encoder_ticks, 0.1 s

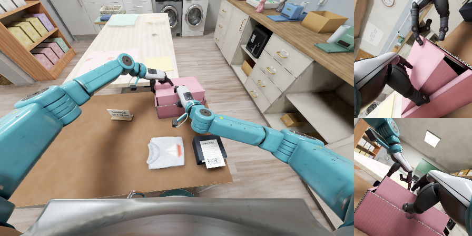R joints 53 26 -75 109 -21 -58 85, 551 2 958, 59 31 -75, 75 13 64, 28, tips 15 17 124, 15 77 126, 6 44 75. L joints 77 21 -73 52 112 -48 -68, 647 73 938, 22 -21 -95, -23 94 -26, 63, tips 18 8 122, 15 -97 126, 6 -44 74. Torso joints 319. Base. Head 0 54. Camera 137 0 1364, 58 0 -81, 0 -100 0
2646,2349,1195,3287,1808,1387,3015,28,15,17,124,15,77,126,6,44,75,2926,2291,1214,2638,3319,1499,1278,63,18,8,122,15,-97,126,6,-44,74,319,0,0,2048,2047,2667

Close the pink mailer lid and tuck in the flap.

2636,2349,1193,3284,1796,1391,3020,28,15,17,124,15,76,125,6,44,75,2939,2301,1196,2663,3296,1505,1316,65,17,11,123,16,-96,126,6,-44,74,319,0,0,2048,2047,2667
